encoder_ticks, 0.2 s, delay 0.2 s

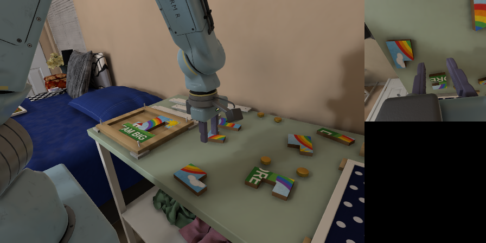R joints 33 29 26 125 -33 36 -93, 453 -89 88, 0 0 -100, 100 8 0, 37. Torso joints 471. Base. Camera 119 -381 341, 60 67 -42, 71 -70 -10
2428,2379,2342,3471,1668,2455,991,37,471,0,0,2048

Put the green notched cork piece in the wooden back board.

2571,2449,2356,3347,1629,2534,809,37,471,0,0,2048
